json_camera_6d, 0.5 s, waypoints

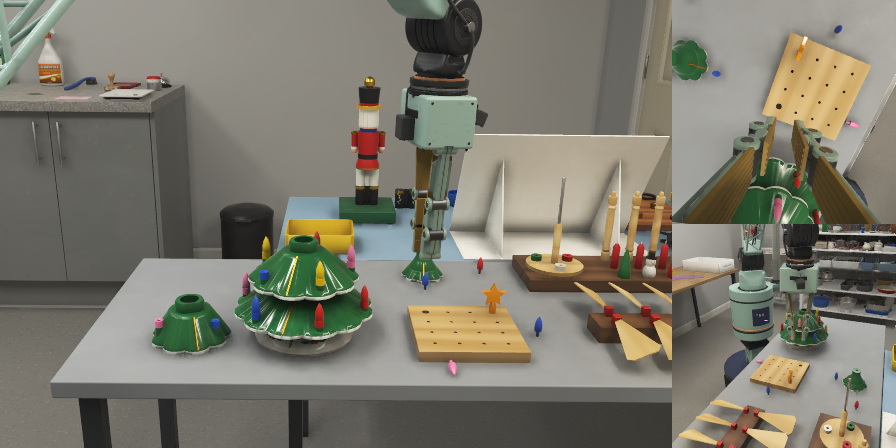R 148 28 1115, -3 95 30, 23 30 -93, 25. Base. Camera 513, 1 -95 -30
{"arm": {"position": [0.148, 0.028, 1.115], "rotation": [0.973, -0.037, 0.227, 0.228, 0.298, -0.927], "gripper": 0.025}, "base": [0.000, 0.000, 0.000]}

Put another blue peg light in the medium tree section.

{"arm": {"position": [0.313, 0.087, 1.096], "rotation": [0.923, 0.122, -0.364, -0.384, 0.276, -0.881], "gripper": 0.025}, "base": [0.000, 0.000, 0.000]}
